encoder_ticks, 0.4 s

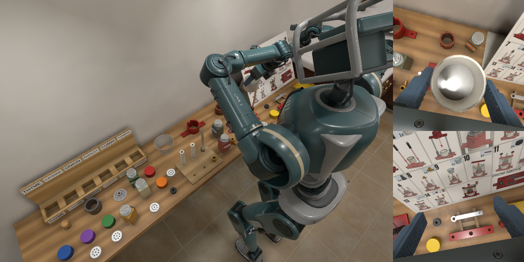R joints 94 91 -83 118 -97 77 31, 423 -425 251, 42 -2 -91, -5 -100 -1, 95. L joints 112 -8 -94 95 -98 88 103, 400 -132 284, 50 0 -87, 0 -100 0, 71. Torso joints 412. Base. Camera -95 575 905, 52 -39 -76, -64 -77 -4
3116,3084,1099,3391,939,2929,2396,95,3322,1955,983,3124,934,3052,3224,71,412,0,0,2048

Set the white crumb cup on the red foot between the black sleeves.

3116,3084,1099,3391,939,2929,2396,95,3304,1952,962,3136,914,3038,3242,66,412,0,0,2048
